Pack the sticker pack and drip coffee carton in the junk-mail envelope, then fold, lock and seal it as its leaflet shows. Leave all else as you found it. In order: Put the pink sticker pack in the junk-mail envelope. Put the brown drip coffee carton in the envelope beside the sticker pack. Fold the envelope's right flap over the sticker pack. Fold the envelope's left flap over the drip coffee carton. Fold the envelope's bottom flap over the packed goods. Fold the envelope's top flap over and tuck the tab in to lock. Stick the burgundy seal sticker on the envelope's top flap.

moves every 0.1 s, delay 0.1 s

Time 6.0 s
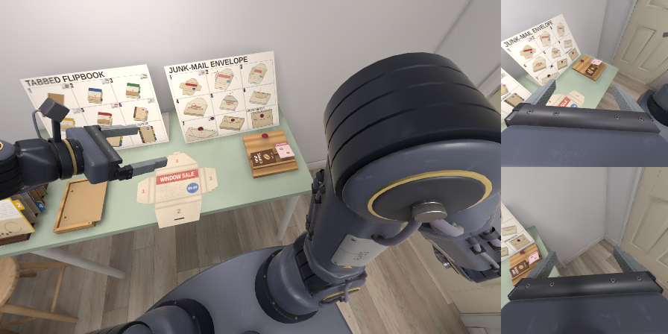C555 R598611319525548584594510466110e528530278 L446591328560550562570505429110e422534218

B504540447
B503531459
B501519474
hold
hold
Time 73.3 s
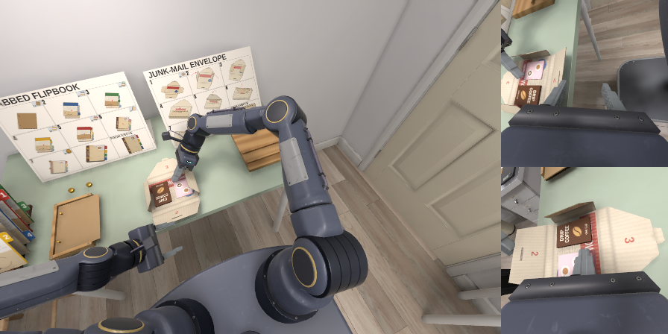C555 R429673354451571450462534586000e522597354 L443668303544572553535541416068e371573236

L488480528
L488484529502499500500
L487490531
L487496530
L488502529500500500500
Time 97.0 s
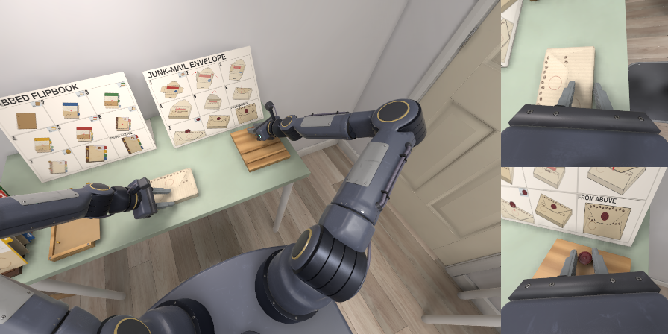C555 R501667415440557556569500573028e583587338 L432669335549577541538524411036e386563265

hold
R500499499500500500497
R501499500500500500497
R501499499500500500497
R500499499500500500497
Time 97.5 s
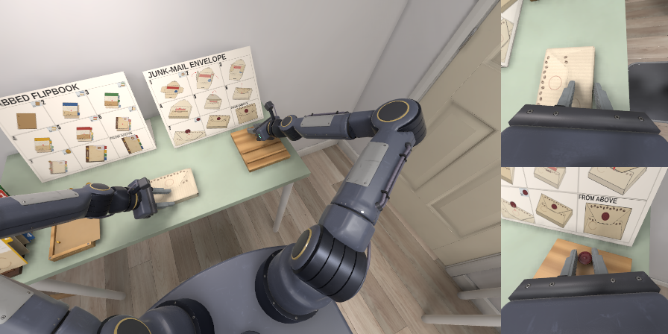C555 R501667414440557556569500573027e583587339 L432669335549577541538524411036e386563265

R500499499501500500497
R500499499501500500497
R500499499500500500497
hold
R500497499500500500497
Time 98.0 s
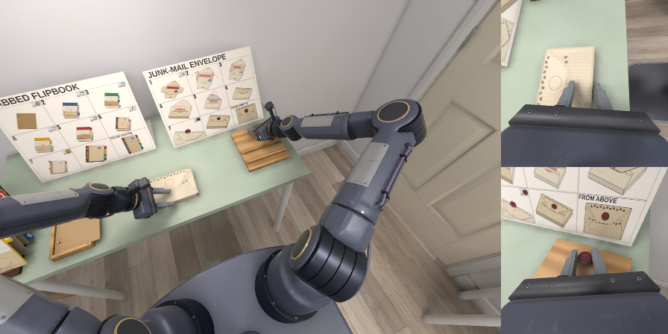C555 R501667414440557556569500573027e584588338 L432669335549577541538524411036e386563265

R498486498500500500497
R494475494500499500497
R482475484500494500497
R469482473500489500497
R462491468500485500497
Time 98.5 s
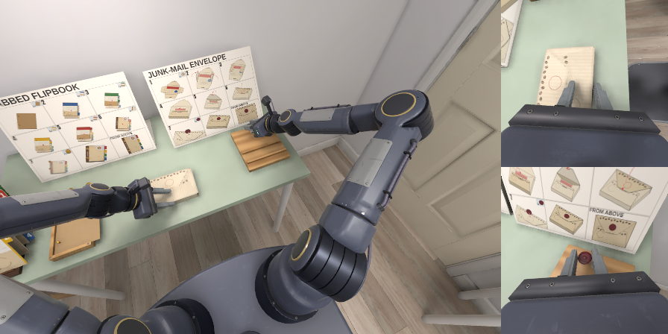C555 R496658410437557552564500577027e582580337 L432669335549577541538524411036e386563265

R459497465500483500500
R458500464500483500500
R459500464500483500500
R459500464500482500500e487510512
R459500464500482500500
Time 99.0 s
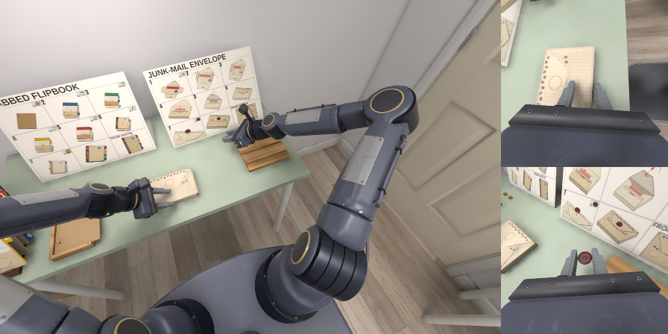C555 R474657392424558531538500593027e576580340 L432669335549577541538524411036e386563265

R458500464500482500500
R458500463500483500500
R459500464500483500500
R460500464500483500500
R459500464500482500500
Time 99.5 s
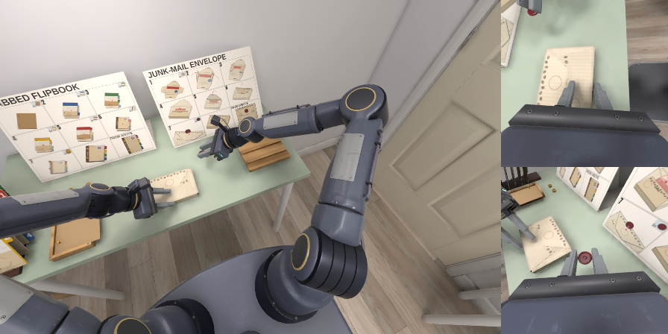C555 R452657373419558505506500600027e565584347 L432670335549577541538524411036e386563265

R459499464500483500500e468514513
R460499465500485501500e468512511
R463502466500489501500e466508508
R467509470500494500500e467507506
R476516479
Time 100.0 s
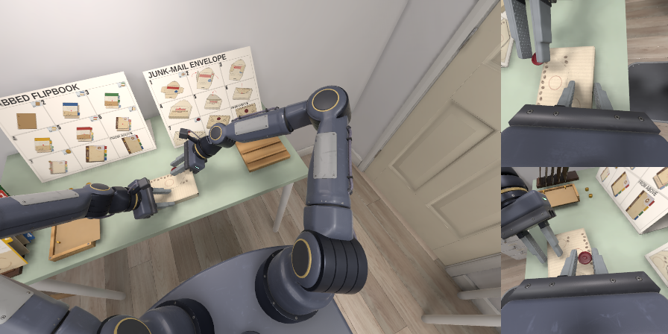C555 R430659354420557484480500598027e548589353 L432670335549577541538524411036e386563265

R487519488
R496519495500500500500
R500513499
R501506500500500500510
R501502499500500500509
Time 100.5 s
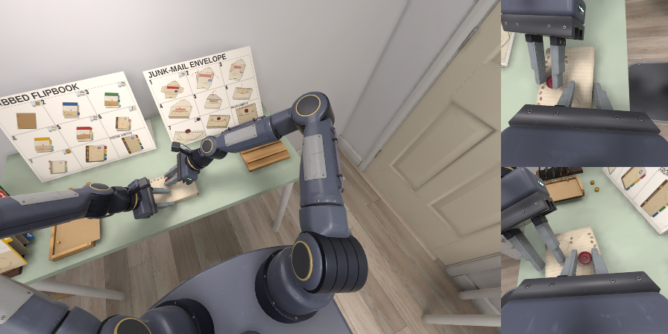C555 R425667350420558483479500598027e540595355 L432669335549577541538524411036e386563265

hold
hold
hold
R501494500
R501489499
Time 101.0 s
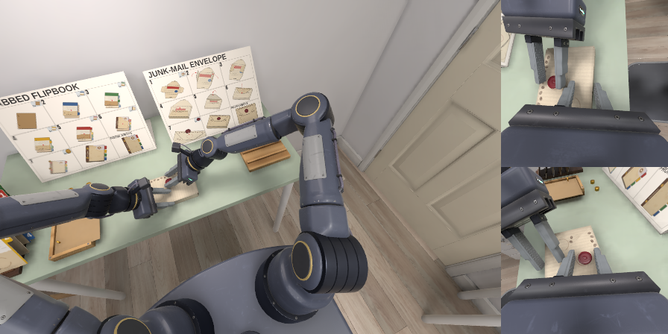C555 R425668350420558483479500598036e540595355 L432669335549577541538524411036e386563265

R500491499
R500496499
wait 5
R501499500
hold
hold
hold
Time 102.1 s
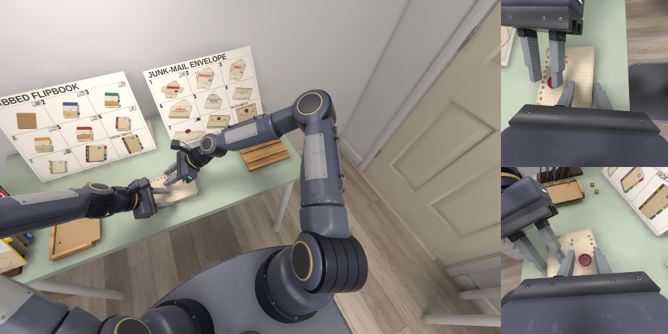C555 R425665350420558483479500598036e541593354 L432669335549577541538524411036e386563265

R501500499500500500497
R501500499500500500497
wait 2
R500499499500500500497
hold
R501499499500500500497
hold
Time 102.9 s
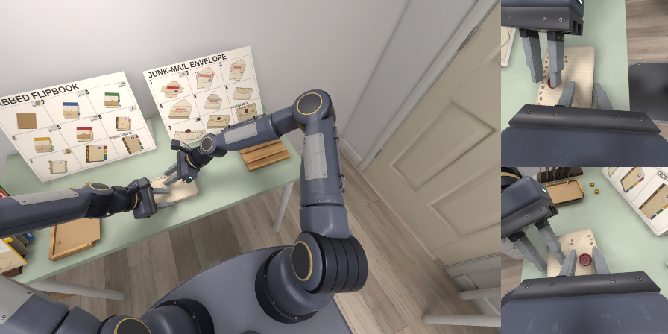C555 R425665350420558483479500598030e540593354 L432669335549577541538524411036e386563265

R501499500501500501497
hold
R500499499500500500497
hold
R501499499500500500497
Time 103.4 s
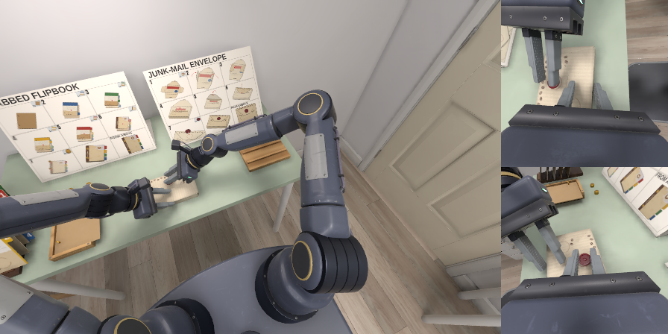C555 R425665350420557483479500598021e541593354 L432669335549577541538524411036e386563265

hold
R500499500500500500497
hold
R501500499500500500497
hold
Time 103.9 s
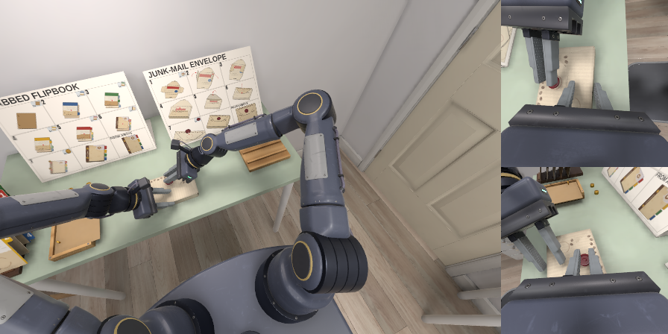C555 R425665350420557483479500598015e541593354 L432669335549577541538524411036e386563265

R501499499500500500497
hold
R500499499500500500497
hold
hold
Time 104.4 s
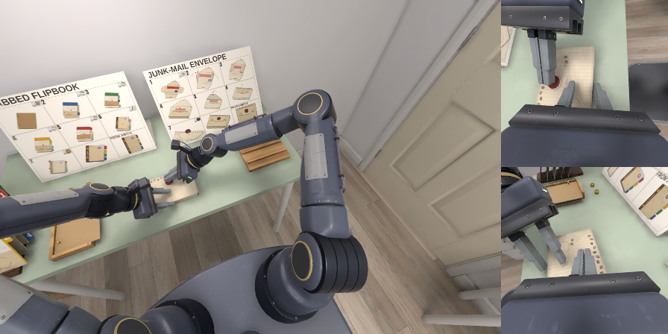C555 R425665350420557483479500598000e541593354 L432669335549577541538524411036e386563265

hold
R501501500
R502505500
R503507500
R502507500
R501504499
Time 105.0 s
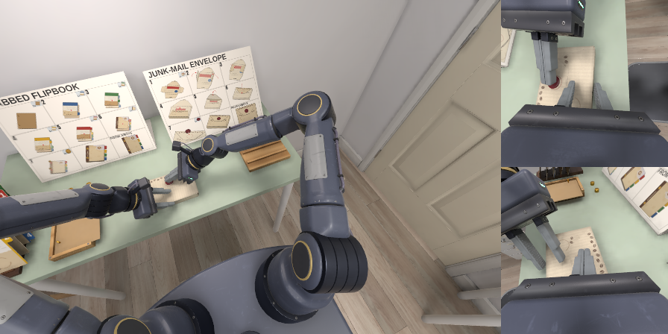C555 R426667350420557483479500598000e541594355 L432669335549577541538524411036e386563265

hold
hold
hold
R503491500 L499488497
R508480501 L495477495499500499500
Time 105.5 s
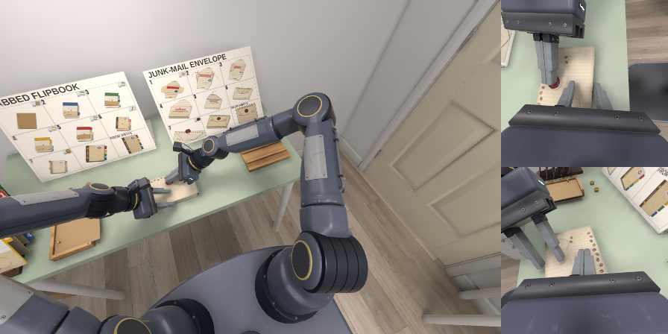C555 R426667350420557483479500598000e541595355 L432669335549577541538524411036e386563265

R518470504501500499500 L486470490498501495500
R530470507501500498540 L476469486496501491524
R538474509500500498540 L468473482495502488500
R541479510500500498540e538487488 L465477481495502488500
R541482511500500498540e537490487 L463479481495501488500
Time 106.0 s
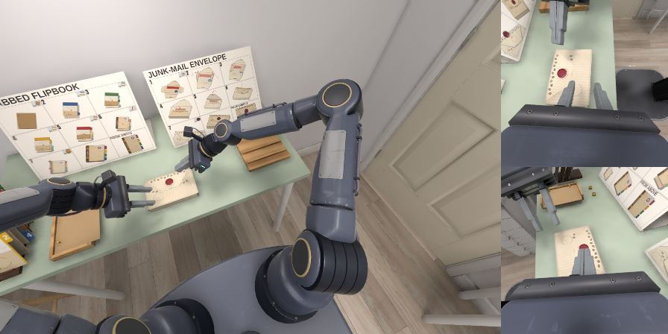C555 R440653354421559484480500598003e552583350 L420654328560571536539513409036e389555255

R539483510500500499540 L466481482496501489500
R534485508500499499535 L470484484496501490500
R527488506500499499500 L477487487497500492500
R516493504 L487493493498500495500
hold
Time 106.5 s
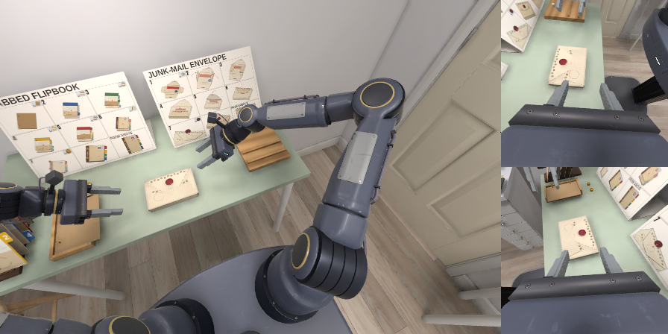C555 R457646359423561484479500598060e569578343 L404646320572562531539500408060e385556249

hold
L501499499
hold
hold
hold
hold
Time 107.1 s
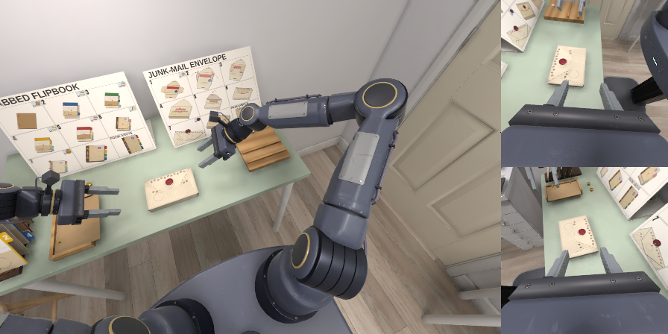C555 R458646359423561483479500598060e570578342 L404646320573562530539499408060e385557249

hold
hold
hold
hold
hold
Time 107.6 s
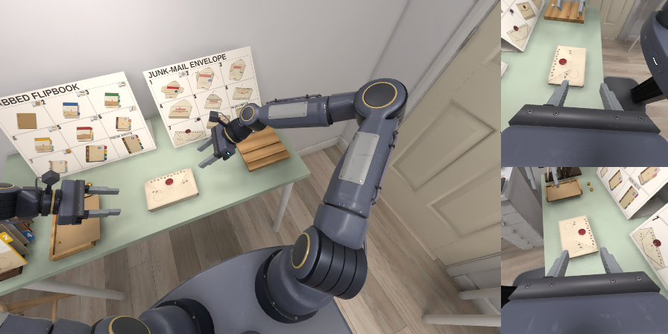C555 R458646359423561483479500598060e570578342 L404646320573562530539499408060e385557249

done
